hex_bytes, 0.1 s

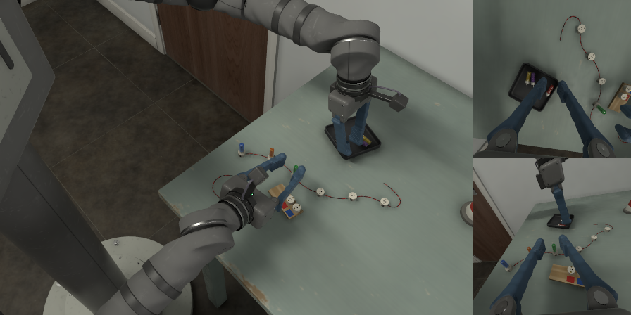R 97 704 468, 63 29 72, 75 0 -66, 32. L 241 727 549, 15 98 -12, -73 3 -68, 24. Camera 1572, -1 82 58, 100 2 0

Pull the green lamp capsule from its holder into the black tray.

800800800800800800BE27CC8817667FC8DF7DCCE0
